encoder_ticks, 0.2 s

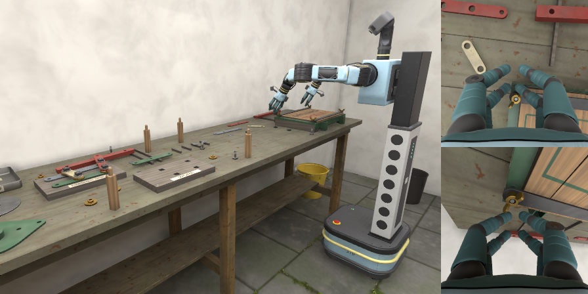R joints 86 46 -92 94 -108 62 124, 600 -170 921, 43 15 -89, -32 95 0, 10, tips 19 -11 130, 19 14 131, -19 14 131, -19 -14 131. L joints 95 46 -104 97 -112 65 -25, 597 216 921, 46 5 -89, 12 -99 0, 11, tips 19 14 131, 19 -14 131, -19 -14 131, -19 9 130. Torso joints 673. Base. Camera -522 1778 1262, 69 -66 -30, -70 -72 0
3024,2569,1002,3119,818,2754,3458,10,19,-11,130,19,14,131,-19,14,131,-19,-14,131,3134,2568,860,3147,768,2792,1760,11,19,14,131,19,-14,131,-19,-14,131,-19,9,130,673,0,0,2048

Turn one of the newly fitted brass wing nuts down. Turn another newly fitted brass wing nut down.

3015,2626,1003,3131,830,2733,3411,13,18,-14,131,19,15,131,-19,14,131,-19,-14,131,3130,2523,856,3163,746,2808,1827,11,19,13,131,19,-14,131,-19,-14,131,-19,15,131,678,0,0,2047
